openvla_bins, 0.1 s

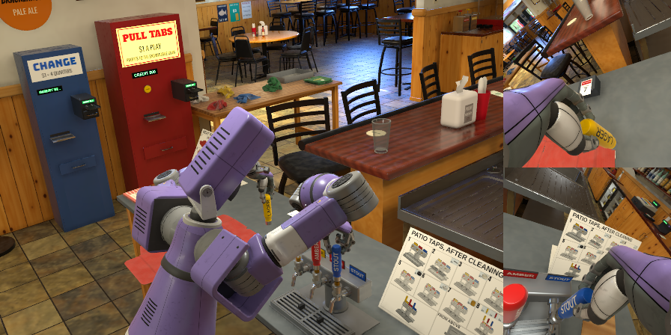R 265 252 1567, 6 92 38, 99 -10 9, 21, tips 17 24 125, 23 60 126, 5 60 125, -10 43 56. L 56 112 1896, 8 93 36, -48 36 -80, 22, tips 14 -27 125, 24 -64 125, 6 -64 125, -10 -43 55. Base. Camera 1143, -8 -93 -37

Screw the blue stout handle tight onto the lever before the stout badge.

128 128 128 132 169 145 17 128 128 128 128 128 128 128 128 128 128 128 128 128 128 128 128 128 128 19 128 128 128 128 128 128 128 128 128 128 128 128 128 128 128
